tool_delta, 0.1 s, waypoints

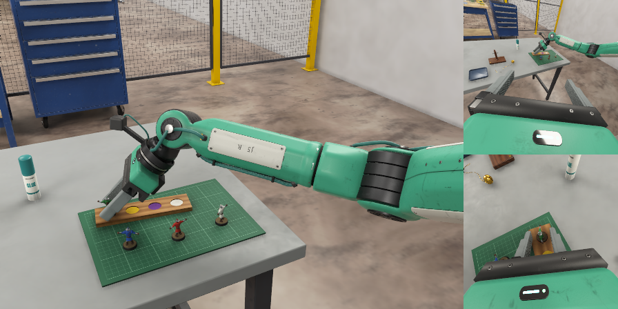R -230 459 668, -68 72 -12, -17 1 99, 38. L -238 201 53, 9 29 95, 99 3 -10, 110. Camera 1309, 1 46 89, 100 -1 0

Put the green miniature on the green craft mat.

R499500502500500500500 L500500500500500500500
